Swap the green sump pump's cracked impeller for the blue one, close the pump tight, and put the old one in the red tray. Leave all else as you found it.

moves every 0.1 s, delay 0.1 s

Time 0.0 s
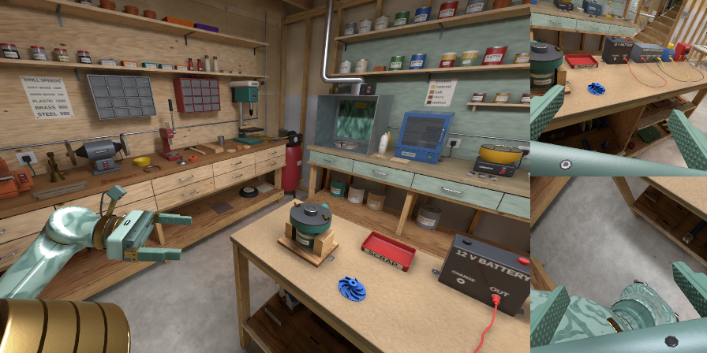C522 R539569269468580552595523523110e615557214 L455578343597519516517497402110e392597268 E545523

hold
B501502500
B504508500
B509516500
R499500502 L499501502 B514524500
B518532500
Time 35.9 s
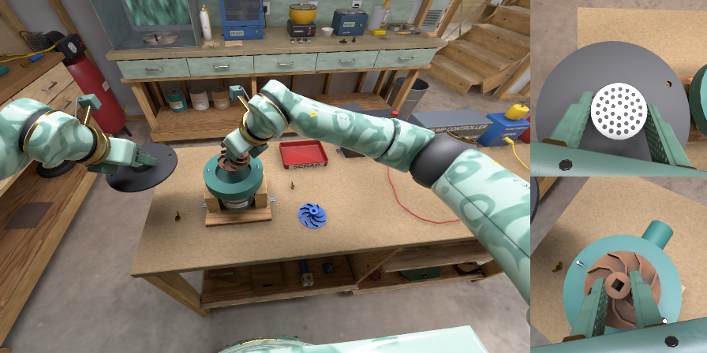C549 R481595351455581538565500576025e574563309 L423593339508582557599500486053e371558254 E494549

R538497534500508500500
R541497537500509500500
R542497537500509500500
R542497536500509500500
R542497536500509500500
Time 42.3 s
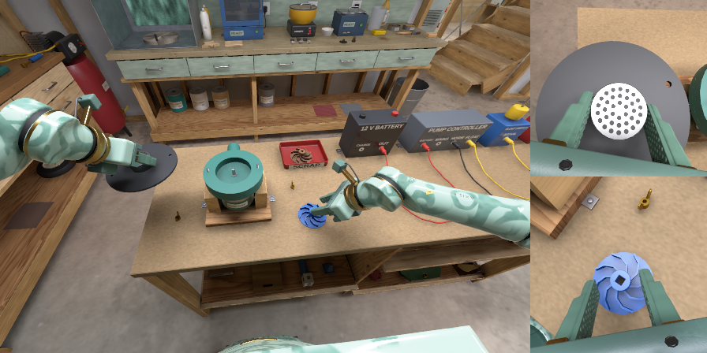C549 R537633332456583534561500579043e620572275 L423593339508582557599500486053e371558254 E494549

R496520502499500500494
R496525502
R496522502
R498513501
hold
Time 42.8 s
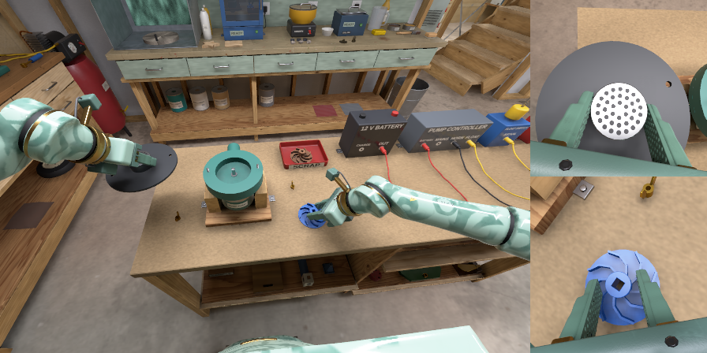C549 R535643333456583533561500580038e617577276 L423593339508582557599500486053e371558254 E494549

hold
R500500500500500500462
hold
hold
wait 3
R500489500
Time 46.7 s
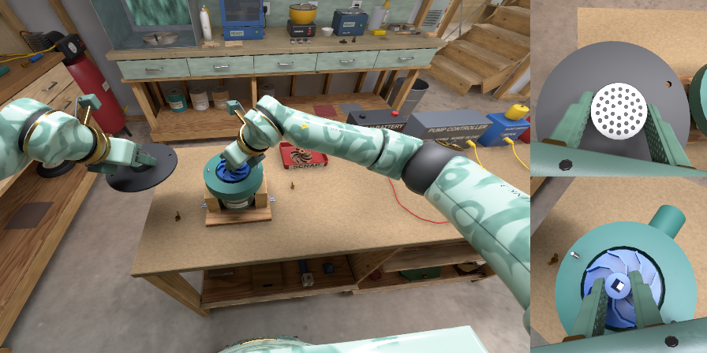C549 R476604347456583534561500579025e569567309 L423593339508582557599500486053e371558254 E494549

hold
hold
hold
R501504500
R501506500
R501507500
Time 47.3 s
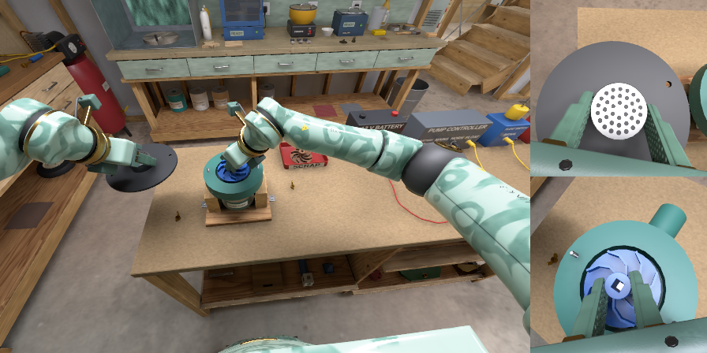C549 R476605347455583534561500579025e570568309 L423593339508582557599500486053e371558254 E494549

R501508500
R501509500
R501510500
R501510500
R501510500
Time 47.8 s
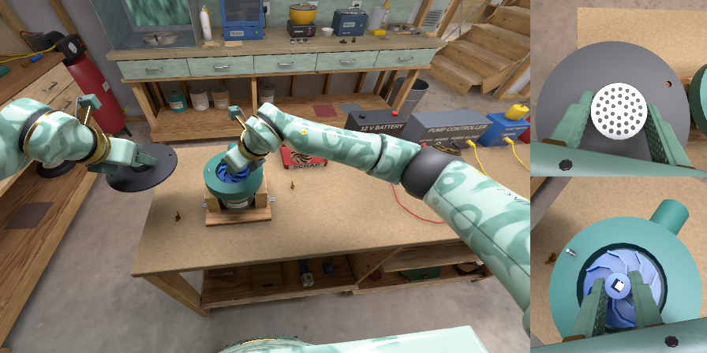C549 R476607347455583534561500579025e570569308 L423593339508582557599500486053e371558255 E494549

R501510500
R501510500
R501510500
R501512500
R501515500
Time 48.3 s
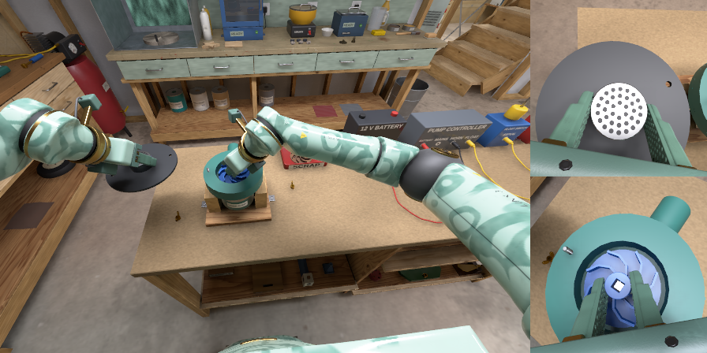C548 R476608347455582534561500579025e569570308 L423593339508582557599500486053e370558255 E494549

R501517500
R500500501500500500500
R500500500498500499500
hold
hold
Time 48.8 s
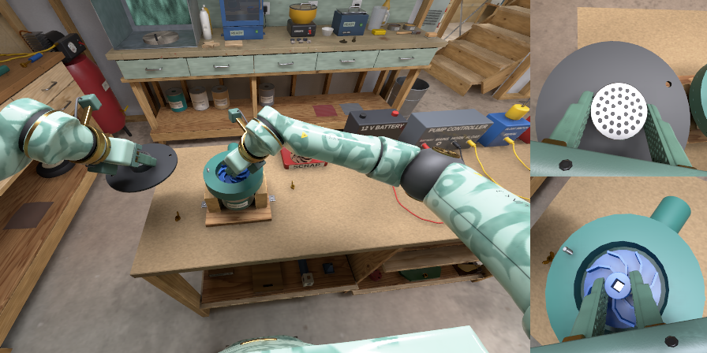C549 R476608346455583534561501580025e570570308 L423593339508582557599500486053e371558254 E494549

hold
hold
R501499500
R501498499500500499500
hold
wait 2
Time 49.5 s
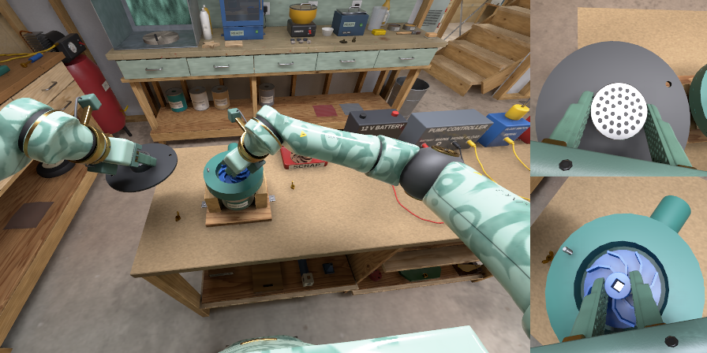C549 R476608346456583534561500579025e569569308 L423593339508582557599500486053e371558254 E494549

R501498500500500500519
hold
hold
R500500499
R500494499
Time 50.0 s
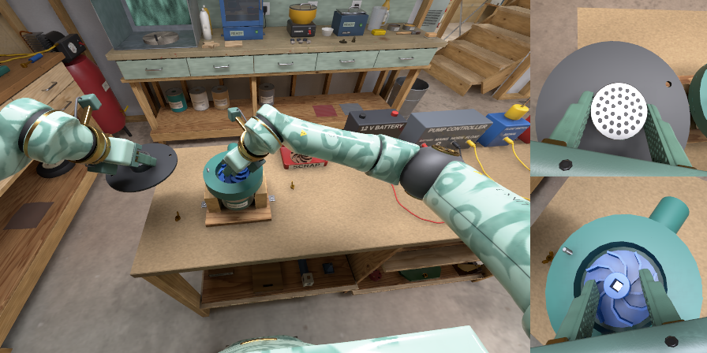C549 R476608347456583534561500579044e569569308 L423593339508582557599500486053e371558254 E494549

R500483499
R508478502498502500500
R521483507496506498497
R535490512493510496500 L506499500500501500500
R545494515491514495497 L515499502500503500500
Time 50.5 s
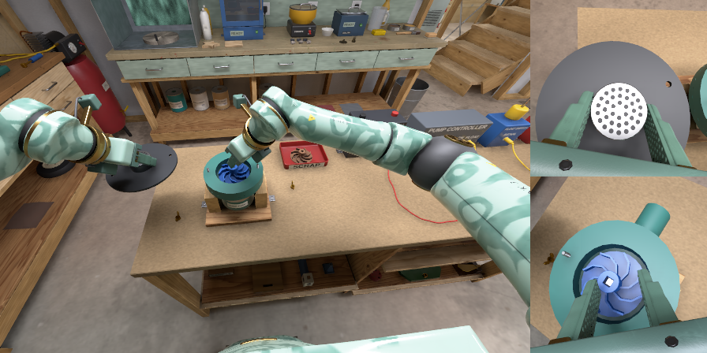C549 R484600349461586532567503574041e573563309 L424593339508582557599500486053e371558255 E494549

R550497517489516494493 L527499503500506500500
R550500516489516494500 L538500505500508500500
R547505515489515494497 L546500506500510500500
R542512513490515494500 L551499506500511500500
R537519511490515494500 L552499506501511500500
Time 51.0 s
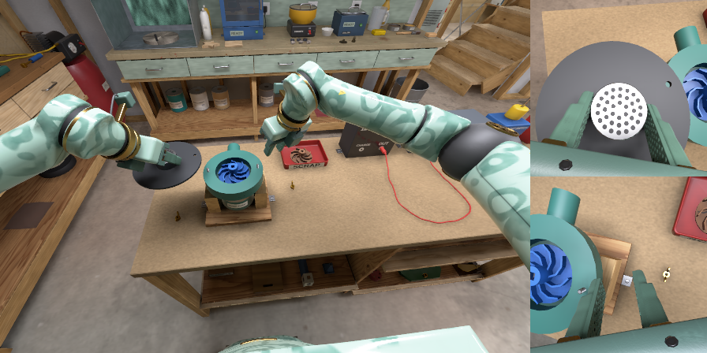C549 R508602358478595524585507552031e582558308 L444594342516582555596500471053e379561267 E494549

R531525508489516493500 L552499506501511500500
R525534506489516493500 L551499506500512500500
R519541504490515494500 L551499506500512500500
R515546502490515494500 L548501506500511500500
R511547500490515494500 L541505504500509500500
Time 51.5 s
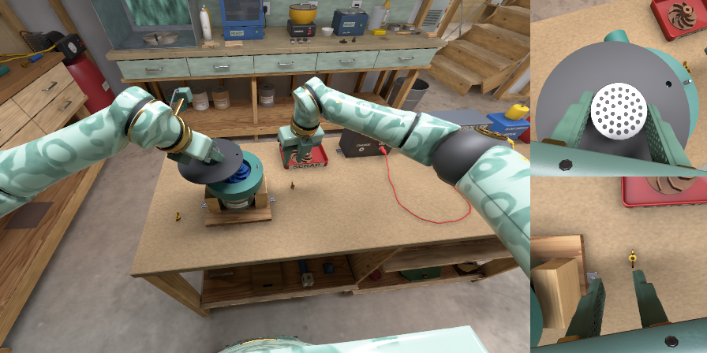C549 R520621361493599509597504525031e578562308 L470594345527582550588500453053e394563281 E494549

R508542499492513495500 L529509503501507500500
R505532499495509496500 L516513501
R503518499497505498500 L506513499
R501507499
hold
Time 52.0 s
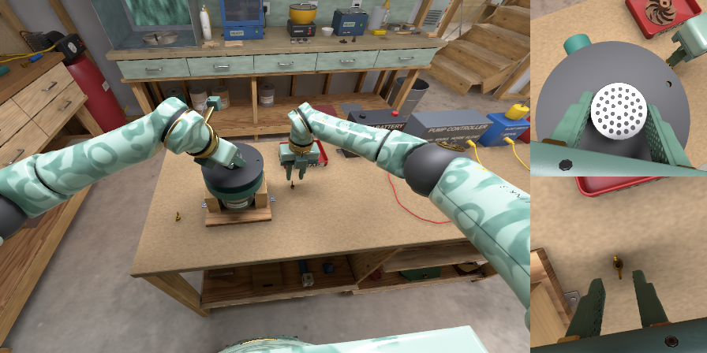C549 R523635361500600499599500511031e571568308 L479600346530582549585501447053e400566284 E494549

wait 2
L499500500
L499502500
L499504499
L500504499
L500504499
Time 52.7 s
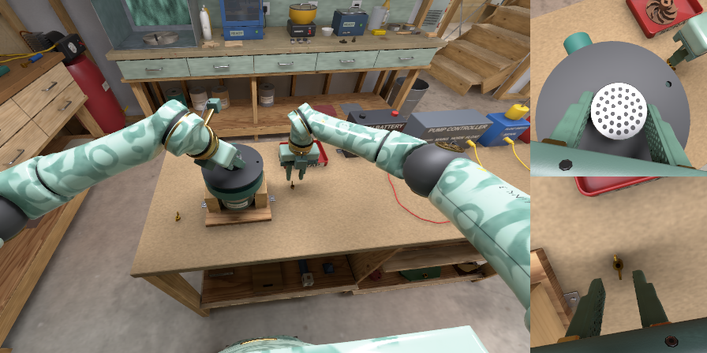C549 R523635361500600500599500511031e571568308 L478601347530582549585501447053e400567284 E494549

L500504499
L500505499
L500505500
L500504500
L500504499
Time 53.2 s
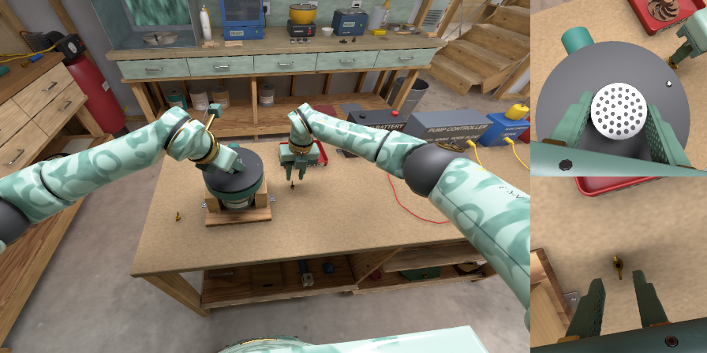C549 R523635361500600500599500511031e571568308 L478604347530582549585501447053e400568283 E494549

L500504499
L500504499
L500504499500500500500
L500499499
hold
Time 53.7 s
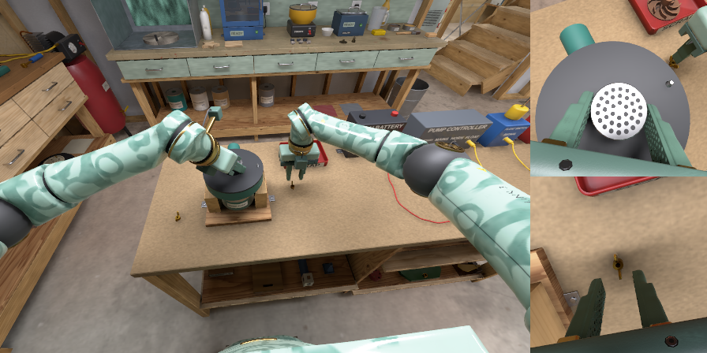C549 R523635361500600500599501511031e571568308 L478605347530582549585500447053e400569283 E494549

hold
hold
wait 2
R500507500
R500514500500500500494
R500518500
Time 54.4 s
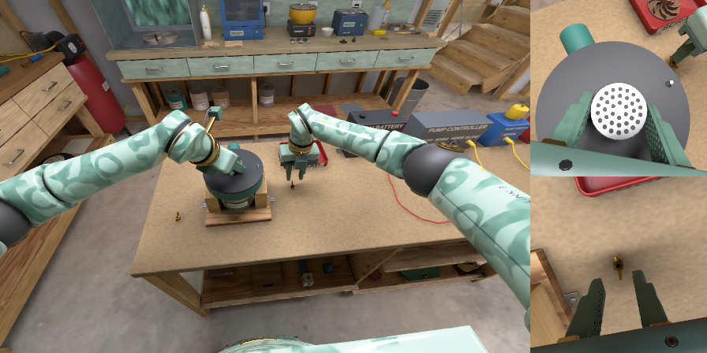C549 R523637361500600499599500511028e570569308 L478605347530582549585500447053e400569283 E494549

R500517500501501499493
R500516499
R500512499
R500507500
hold
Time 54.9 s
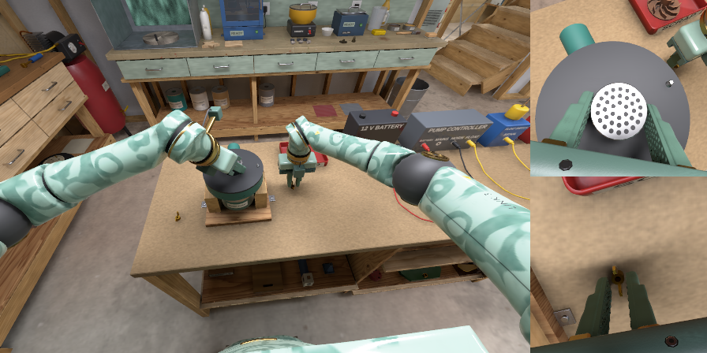C549 R523645361500600500599500510018e567572307 L478605347530582549585500447053e400569283 E494549

hold
hold
R500499499500500500482
hold
hold
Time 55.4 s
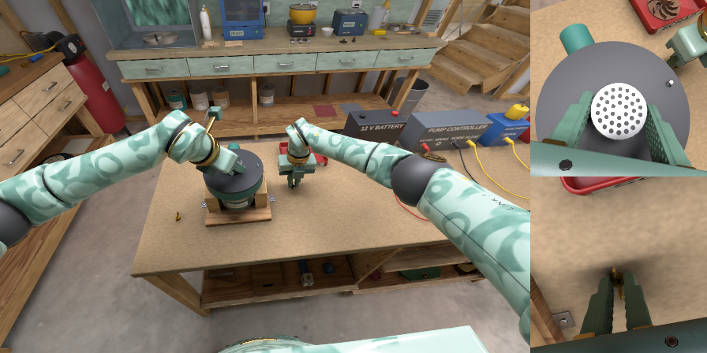C549 R523645361500600500599500510002e567573307 L478605347530582549585500447053e400569283 E494549

hold
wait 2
R500489500 L500500500500500500521
R500478500 L500498500
R499468499 L500489499
R498462498 L498480498499500500500
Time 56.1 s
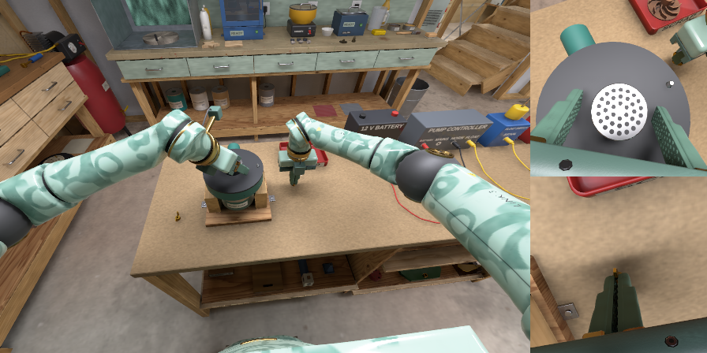C549 R523638361500600500599500510002e570569308 L478603347530582549585500447074e400568283 E494549

R497455498 L488479496497497501500
R496450498 L476483492495494501500
R494448497 L461489487492491502500
R492447496499499500500 L450495484489488503500
R486451493 L447499483487487503500
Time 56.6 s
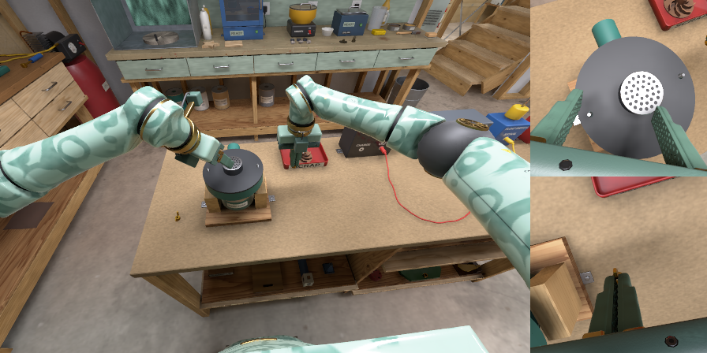C549 R520612360500600500599500510002e573555311 L463596342522587543591497458074e391561280 E494549

R479456489 L448502483487486503500
R469466484 L452509484487486503500
R461476481e476492504 L457517484487486503485
R457488480 L465527486487487503500
R459496481 L472535489486486503480
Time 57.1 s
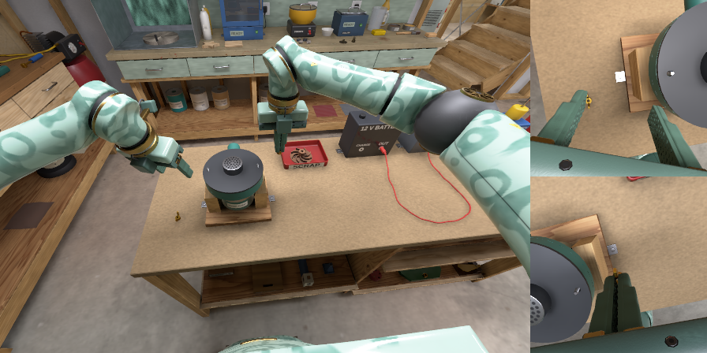C549 R504597352501600500599499511002e564548313 L440603334510596526598495482059e382558271 E494549

R468500485 L479543491487486504500
R478501489 L486548492488487504489
R489501494 L490550493489488503500
L492547495490489503495
L494536496492492502500
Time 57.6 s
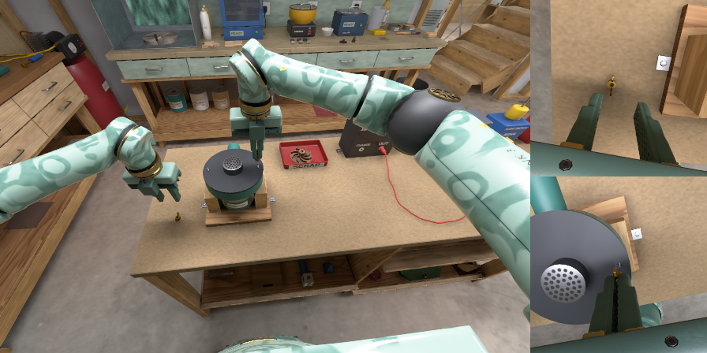C549 R494597347501600500599500511002e557548313 L433627331502600505600498506030e386566272 E494549

L497524497495494502500
L498512498498497501500
hold
hold
hold
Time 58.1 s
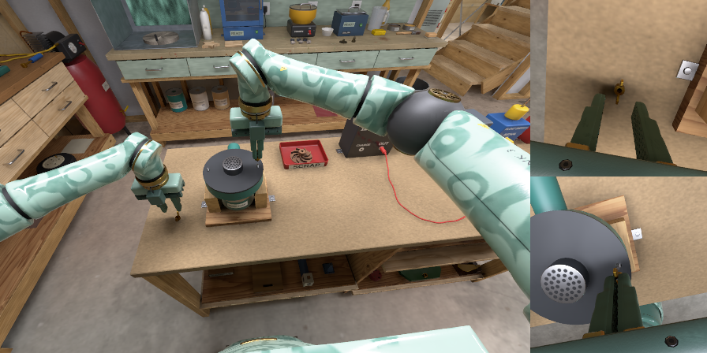C549 R494597347500600500599500511002e557548313 L432634330500600500599500511030e388569273 E494549

R500505500
R500511501
R500512501
R500509500
R500506499
R500505499
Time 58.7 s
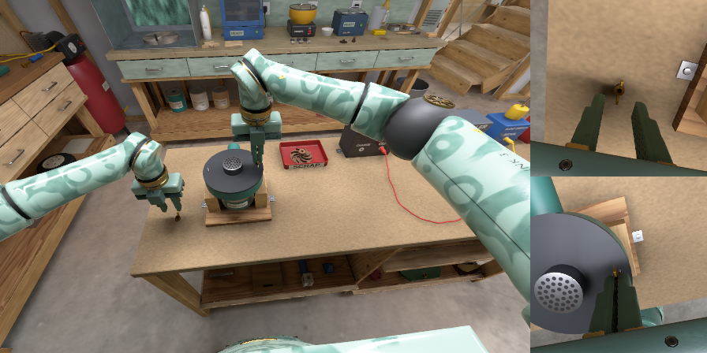C549 R494602348500600500599500511002e557551313 L432634330500600500599500511030e388569273 E494549

R500504500
R500504500500500501500
hold
hold
R500501499500500500514 L501507499
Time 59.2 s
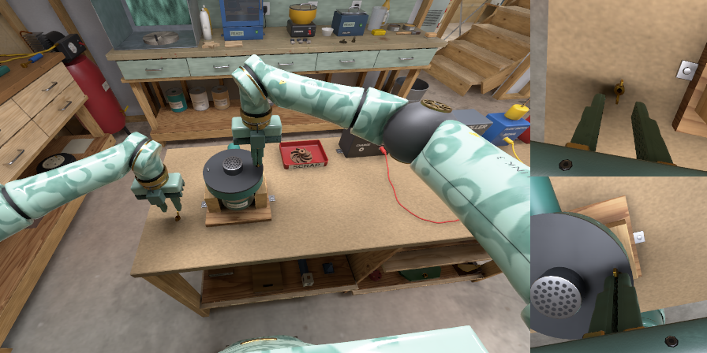C549 R494604348500600500599500511002e557552313 L432634330500600500599500511030e388569273 E494549

R501500500500500500534 L501514499500500500495
R504500500 L501518499
R507499502 L501517499500500500493
R505500509 L501515499
R504499516 L500513499
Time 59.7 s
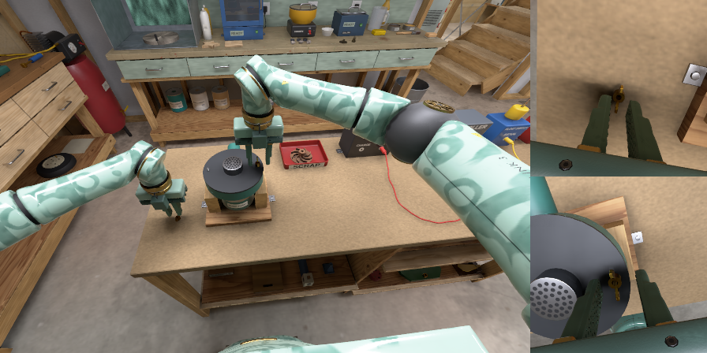C549 R495604349500600500599500511036e558552313 L432641330500600500599500511018e390573273 E494549

R513499514 L499508500
R524499505 L500503500500500500482
R522500484 L501499499
R512500468
R492500470
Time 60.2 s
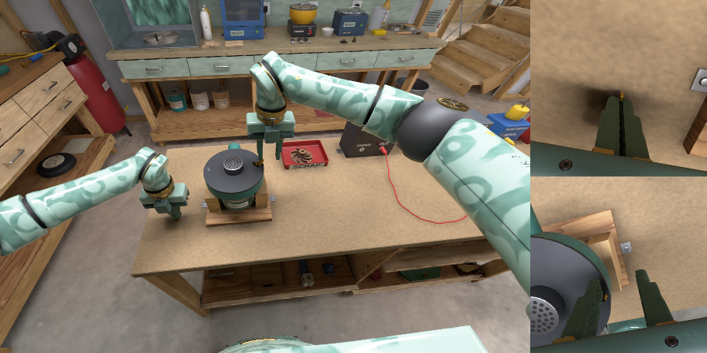C549 R503604347499600500599501510036e566552312 L432644329500600499599500511002e390574272 E494549

R476499486
R476499513
R487499531500499500500
R509499529
R525500512e518504499
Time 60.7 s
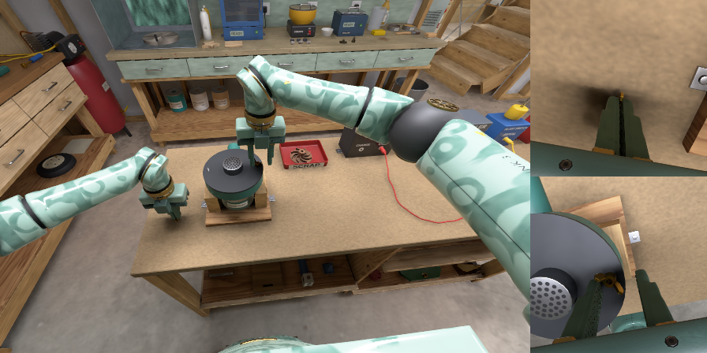C549 R496604352500600500599500511036e558551313 L432644330500600500599500511002e390574272 E494549

R524500486
R513500468
R491500470
R476499487
R476500513
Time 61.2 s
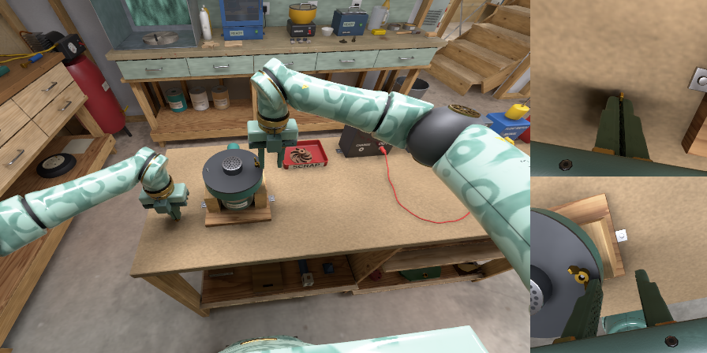C549 R500604344500600501599500511035e563553313 L432644330500600500599500511002e390574273 E494549

R488500531
R509499529
R525500513
R524500486
R513500468
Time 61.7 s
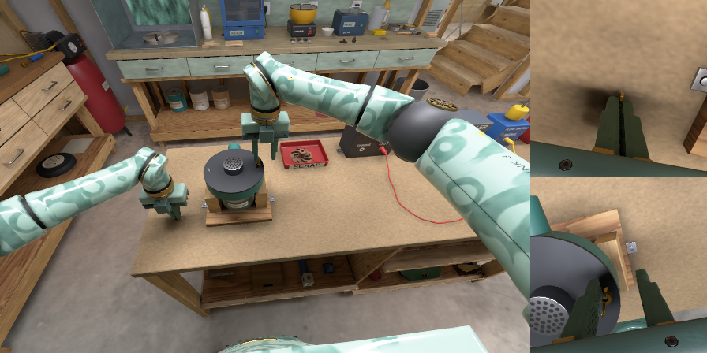C549 R502604351500600500599500511036e564552313 L432644329500600500599500511002e390574272 E494549

R491499470
R476499486
R477499514
R488500531
R509499529
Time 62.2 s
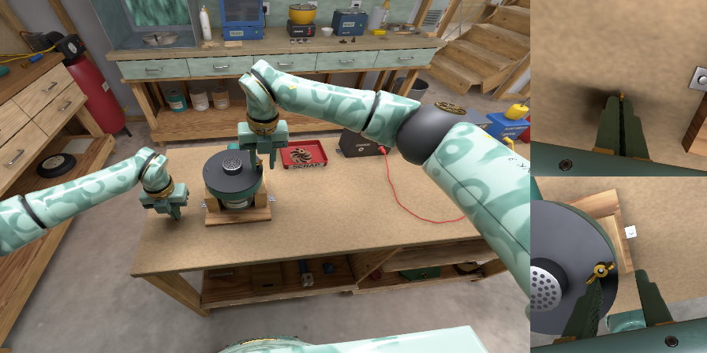C549 R496604350500600500599500511036e558551313 L432644330500600500599500511002e390574273 E494549

R525500512
R524500487e530507498
R513500468
R491500470
R476499487
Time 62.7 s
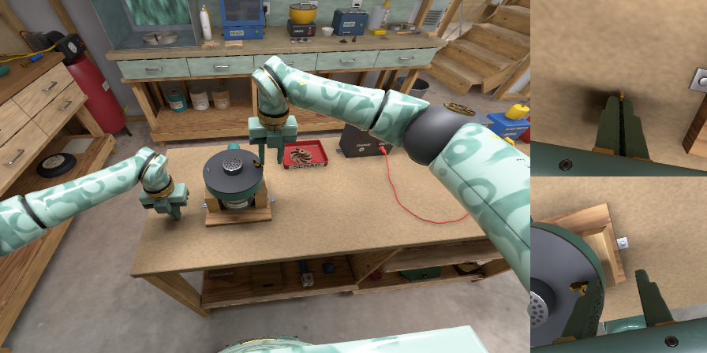C549 R503605345499600501599501511036e566554312 L432644330500600500599500511002e390574272 E494549

R476500513
R488500531
R510499529
R525499512
R524500486
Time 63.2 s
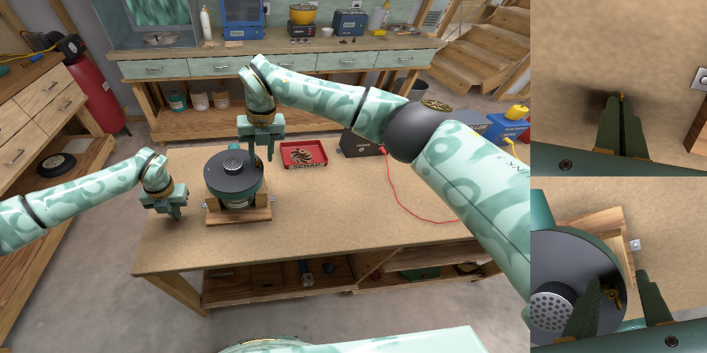C549 R499605353500600500599500511037e561552313 L432644330500600500599500511002e391574272 E494549

R512500468
R491500470
R476499485
R477500504
R486499514499500500489
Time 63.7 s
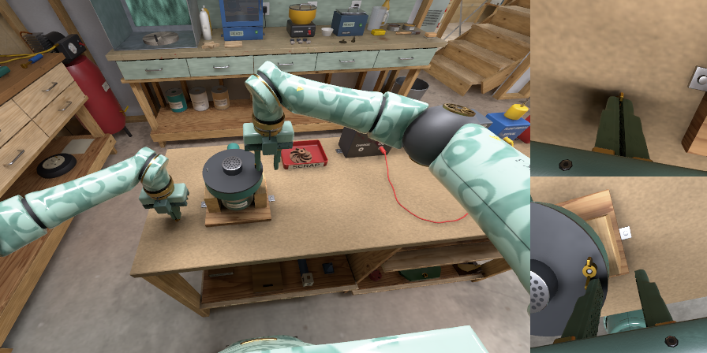C549 R497605344500600500599500511036e561553313 L432644330500600500599500511002e390574272 E494549

R494499513500500500500
R496499507501500500491
R496500502
R497500499
hold
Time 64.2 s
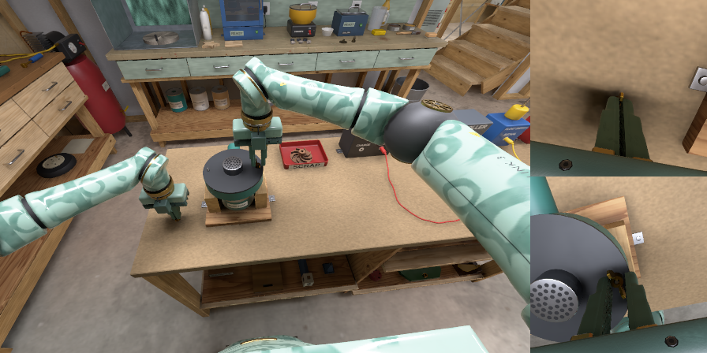C549 R494605348500600500599500511016e557552313 L432644330500600500599500511002e390574272 E494549

hold
hold
R500500500500500500497
hold
R500500499500500500488
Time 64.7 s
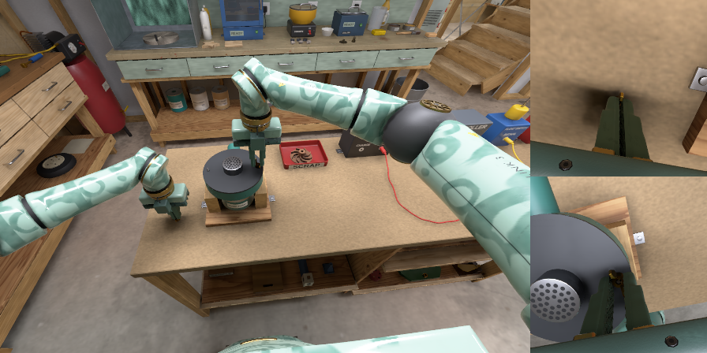C549 R494605348500600500599500511013e557552313 L432644330500600500599500511002e390574272 E494549

hold
hold
hold
R500499499500507500500
R500499499500521500500e500508499
R500499499500533500500
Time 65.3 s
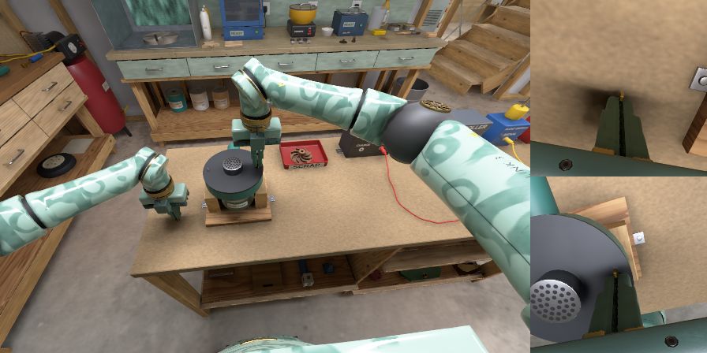C549 R494605348500600500600500504002e557553313 L432644330500600500599500511002e390574272 E494549

R500499499499537501500
R500499499500530501500e500500500
R500499499500516500500
R500499499499506500500
hold
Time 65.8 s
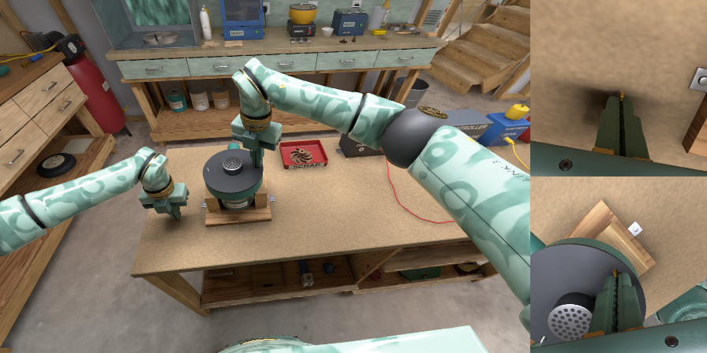C549 R494605348500600500592500462002e556554312 L432644330500600500599500511002e390574272 E494549

hold
R500499499500502500522 L501489500
R501498499 L501478500
R501489499 L501468500
R503481499500500500503 L502463500
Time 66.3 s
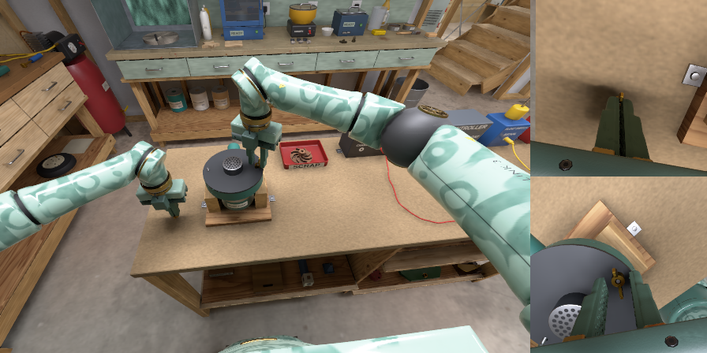C549 R494602348500600501592500460027e557553313 L432635330500600500599500511002e388571273 E494549

R507480499502497500500 L504455502
R513485499505493500504 L505450502
R519491499508488501500 L506448502
R524495499510486501505 L508449503
R526497498510485500500 L514452506
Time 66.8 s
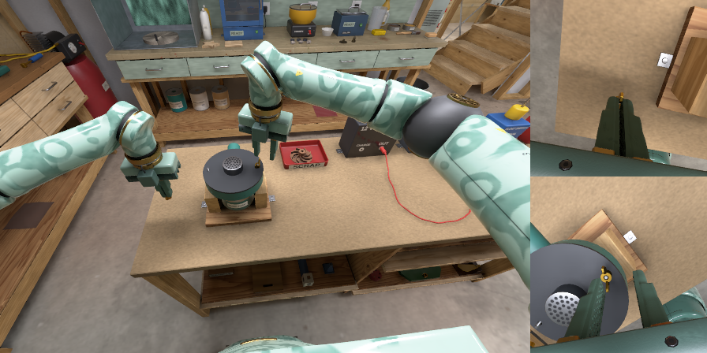C549 R503597348498599513597505477036e568550313 L435609331500600500599500511002e387558277 E494549

R526497498511485500505 L521455510500499500500e515480518
R526497498511484500500 L531464515
R526497497510485500504 L539476518
R526497498510485500500 L542487519
R525497498510485500505 L541495519
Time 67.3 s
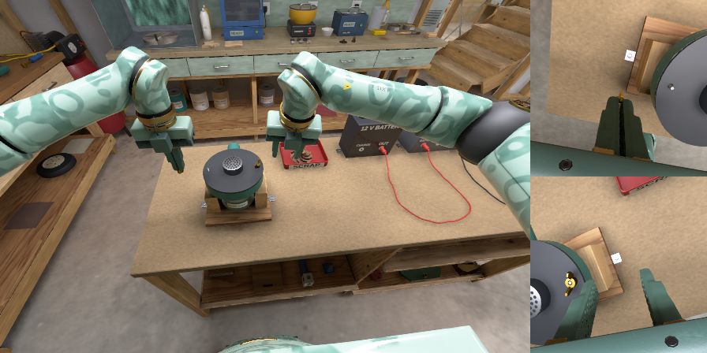C549 R515595347493596529600507503045e587550308 L451596338500600499599500511002e400549288 E494549

R525497497511485500500 L532500515
R525497497511485500505 L522501510
R525496497510485500500 L511501505
R524496497510485500503
R522497496510486500500
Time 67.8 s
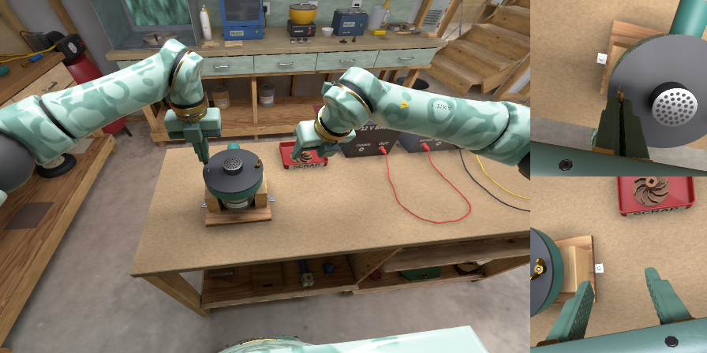C549 R529594345481588544594503534058e605551298 L461596343500600499599500511002e409549293 E494549

R520497496509488500500
R514497498506491500500
R509498499504494500500
hold
hold
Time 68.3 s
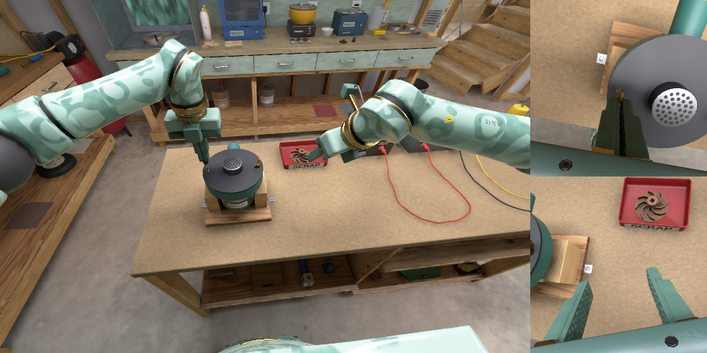C549 R534593345476584549589500545058e614552291 L461596343500600499599500511002e409549293 E494549

R500500500
hold
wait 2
L500506500
L500513501
L500514501
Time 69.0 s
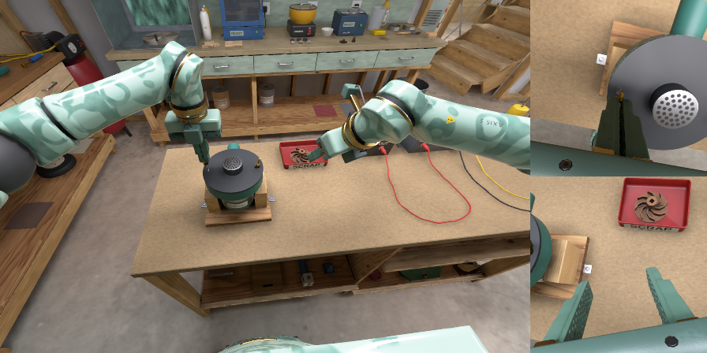C549 R534593345476584549589500545058e614552291 L461599344500600499599500511002e410551293 E494549

L500510500501501500500
L500507499
L500505499
hold
L500501500
